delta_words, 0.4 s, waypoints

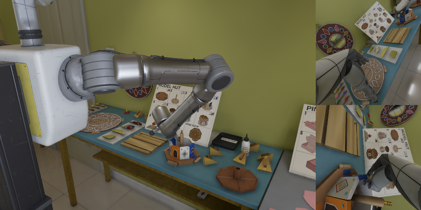R 86 573 1100, 54 84 11, -16 -3 99, 0, tips 17 41 133, 18 63 135, 7 49 68, -11 46 60. L -511 428 1328, 0 100 0, -91 0 -42, 104, tips 9 10 133, 25 -112 135, 6 -113 135, -11 -113 131. Base. Camera 650, -1 33 94, 100 3 0

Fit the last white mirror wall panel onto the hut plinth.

R right 1 down 4 near 1 tipaway 0 open 1t500498500i500502500m500499500r500499501 L right 0t500500500m500500500 B500500500
